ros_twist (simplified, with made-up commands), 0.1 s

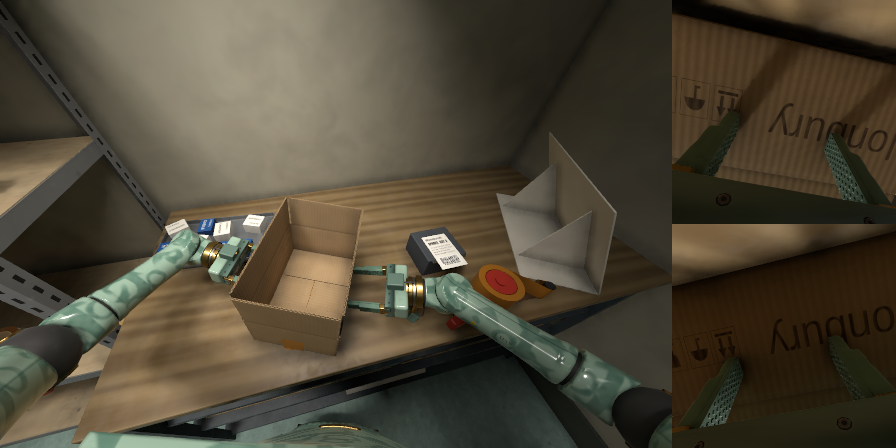R 406 -28 86, 15 97 -20, -99 15 -1, 81. L 437 194 93, -14 -97 -19, 99 -15 2, 81. Base. Head 3 45. Camera 128 4 577, 71 4 -71, 5 -100 0

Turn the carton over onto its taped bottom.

right_twist: {linear: {x: -0.005, y: 0.007, z: -0.012}, angular: {x: 0.00, y: 0.00, z: 0.00}}
right_gripper: {position: 0.080}
left_twist: {linear: {x: 0.004, y: 0.008, z: -0.017}, angular: {x: 0.00, y: 0.00, z: 0.00}}
left_gripper: {position: 0.080}
cmd_vel: {linear: {x: 0.000, y: 0.000}, angular: {z: 0.00}}
head: {pan: 0.00, tilt: 0.00}
